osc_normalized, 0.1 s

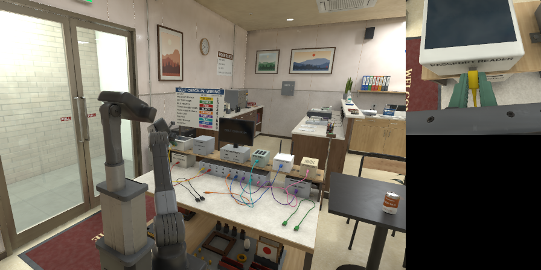R 709 476 186, 64 1 -77, 1 -100 0, 15. Base. Camera -555 -516 656, 83 50 -24, 51 -86 2

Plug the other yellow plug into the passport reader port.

[0.015, 0.000, -0.004, 0.000, 0.000, 0.000, 1.00, 0.000, 0.000, 0.000]
